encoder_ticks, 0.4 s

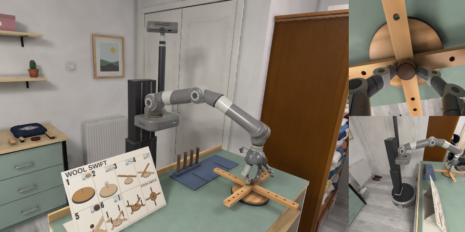R joints -5 69 1 46 -22 76 -93, 805 67 93, 0 0 -100, 23 97 0, 34, tips 0 -31 176, 30 125 157, 0 27 178, -30 124 157. Torso joints 852. Base. Camera 1265 -997 710, -69 68 -25, 70 72 4
1993,2830,2056,2577,1798,2916,990,34,0,-31,176,30,125,157,0,27,178,-30,124,157,852,0,0,2048

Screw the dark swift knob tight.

1992,2830,2055,2578,1799,2915,993,18,0,-21,173,30,122,159,0,13,173,-30,121,160,852,0,0,2048
